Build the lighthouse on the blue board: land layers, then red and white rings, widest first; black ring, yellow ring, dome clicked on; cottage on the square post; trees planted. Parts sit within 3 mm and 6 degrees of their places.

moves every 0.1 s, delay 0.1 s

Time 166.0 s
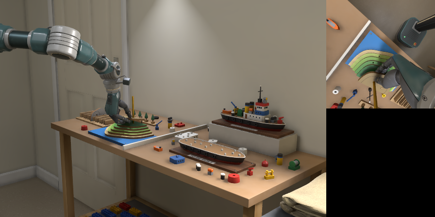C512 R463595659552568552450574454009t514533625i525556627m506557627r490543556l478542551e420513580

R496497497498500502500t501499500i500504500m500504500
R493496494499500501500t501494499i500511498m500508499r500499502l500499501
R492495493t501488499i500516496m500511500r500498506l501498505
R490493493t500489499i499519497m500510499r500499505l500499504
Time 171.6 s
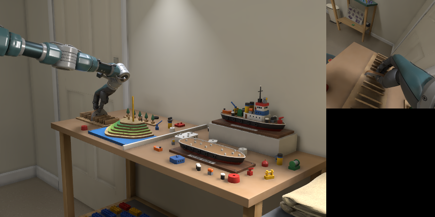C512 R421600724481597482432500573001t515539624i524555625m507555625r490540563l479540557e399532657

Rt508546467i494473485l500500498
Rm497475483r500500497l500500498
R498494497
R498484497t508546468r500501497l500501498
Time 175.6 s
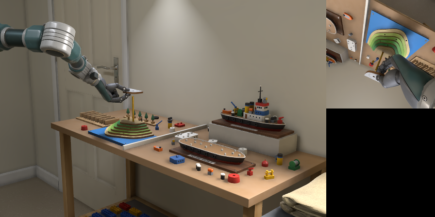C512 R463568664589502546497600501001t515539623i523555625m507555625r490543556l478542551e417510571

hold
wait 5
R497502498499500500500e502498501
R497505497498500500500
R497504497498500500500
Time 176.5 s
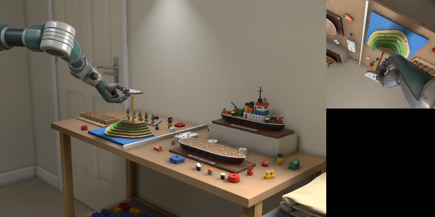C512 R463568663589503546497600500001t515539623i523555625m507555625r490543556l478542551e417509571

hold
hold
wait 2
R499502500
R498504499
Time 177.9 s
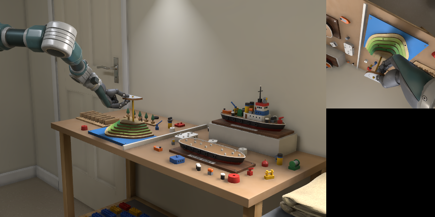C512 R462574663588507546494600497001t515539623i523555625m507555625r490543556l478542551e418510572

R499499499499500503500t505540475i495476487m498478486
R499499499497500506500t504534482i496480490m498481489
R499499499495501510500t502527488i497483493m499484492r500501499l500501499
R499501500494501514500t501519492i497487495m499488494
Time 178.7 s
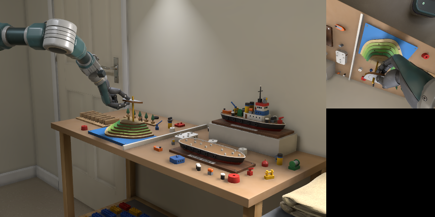C512 R462578663583534544470594485003t514537624i524554625m505555625r490544555l478543550e419507575

R500524500494500512500t502511496e505498517
R500528500495500510500i498494497m500492495e506501520
R500525500496500508500t502510497i498494498e504502515
R500519500497500506500e503502511
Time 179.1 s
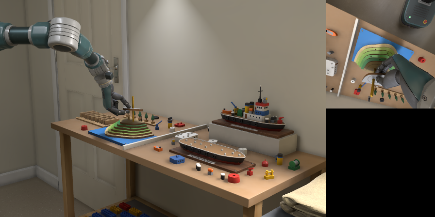C512 R462587663576551540454586477004t514537624i524555625m506556626r490543556l478542551e421506581

R499509500
hold
Rm499492496
Rt503510497
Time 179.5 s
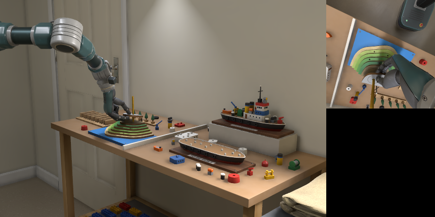C512 R462592663573556539450583475004t514536624i524555625m507556626r490543556l478542551e421507584

hold
hold
R500501500499501502500
R500501501498502504500
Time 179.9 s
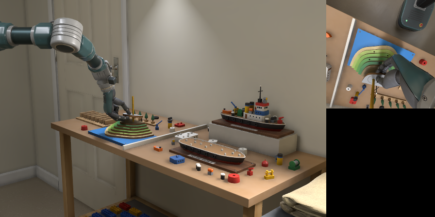C512 R462592663573556539449583475004t514536624i524555625m507556626r490543556l478542551e421507584

R501503501496502507500
R501504500495501510500
R501504500496500509500
R500503500497500506500
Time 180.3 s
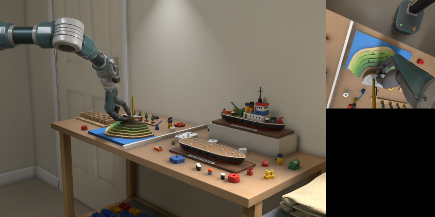C512 R462594663567566534440575472005t514536624i524555626m507557626r490543556l478542551e422507588

R500503500498500503500
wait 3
Rt504510497
hold
hold
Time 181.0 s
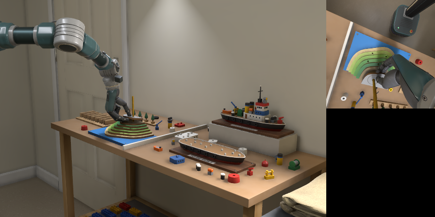C512 R462594663564569533438572470005t515536624i524556626m507557626r490543556l478542551e422507590

R500501500499500501500t502505499i499496499m499496498
R501500500498500503500t499500500i500499500m500501500
R500499500497500504500t500499500i500501500
R499498500498500504500t500499500m500502500
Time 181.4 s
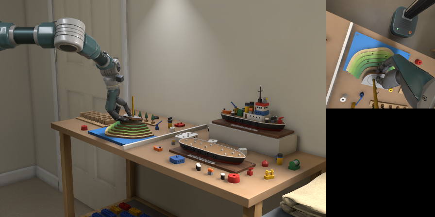C512 R462594663562571532436570469007t514535624i524557626m506558626r490543556l478542551e423507591

R496497499498500503500t500498500i500501500m500502500
R494497499t500498500i500502500m500503500
R491496499t501491500i500510499m500510499r500498503l500498502
R489496498t501486500i499515499m500517498r500497504l500499502
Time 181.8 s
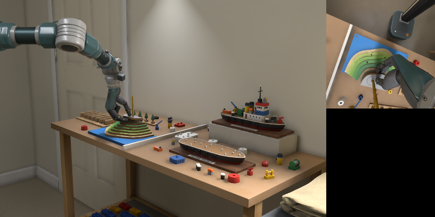C512 R461594663560574530433567467013t514532624i524559626m507561626r490543556l478542551e423507591

R488494497t501483500i500517499m500519498r500498506l500499504
R487490495t500482500i500517500m500516500l500499503
R484480490t500489500l501498505
R481472482t500495500m500504501r500500502
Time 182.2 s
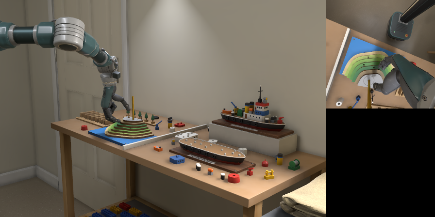C512 R457591661560574531434567467054t515512624i524580626m507582625r490540562l478540555e422506588

R479472469r500500502l501499503
R479479459500500501500r500500502
R480483454r500500502l500500501
R481485454
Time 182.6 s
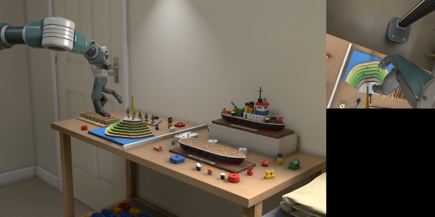C512 R449581647560574531433567467059t515510624i524584626m507584626r490540565l479539559e418506572

R482486457
R484487463
R488491473
R492494483
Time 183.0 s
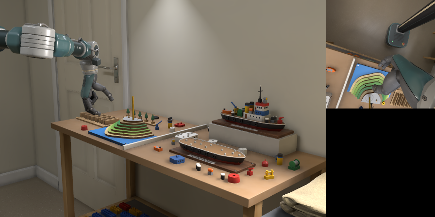C512 R443575630560574531434567467059t515510624i524584626m507584626r490540566l479539559e407511553

R495497492
hold
hold
hold
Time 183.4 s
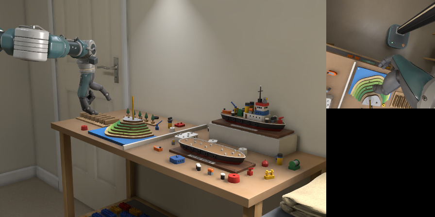C512 R441574627560574531434567467059t515510624i524584626m507584626r490540566l479539559e404512548

hold
hold
B502496499
B505490497
R500500500 B509482495
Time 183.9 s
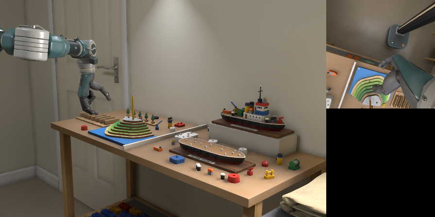C512 R442574627560574530434567467059t515510624i524584626m507584626r490540566l479539559e404512548

B513475493
B516468492
B519463490
B521459489
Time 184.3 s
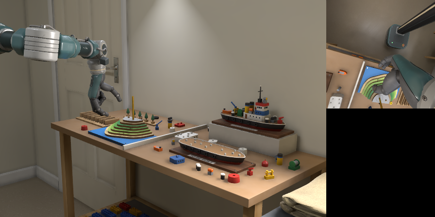C512 R455574621560574529433567469059t515510624i524584626m507584626r490540566l479539559e413512544

B523456488
B524453488
B524452487
B524452487
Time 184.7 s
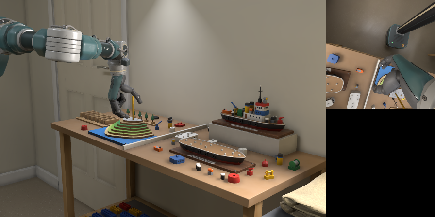C512 R476574612561574527432567471059t515510624i524584626m507584626r490540566l479539559e431512537

B523454487
B522456488
B520460489
B518465490
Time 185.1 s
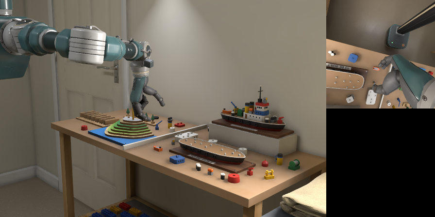C512 R496574602562574525431567474059t515510624i524584626m507584626r490540566l479539559e449512528

B516471492
B512477494
B509483496
B505490497
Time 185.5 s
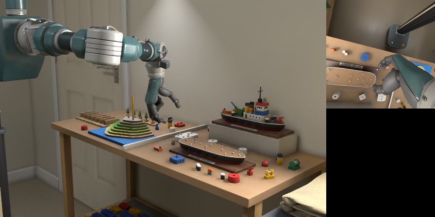C512 R509574595563574523430567475059t515510624i524584626m507584626r490540566l479539559e461512522

hold
hold
hold
hold
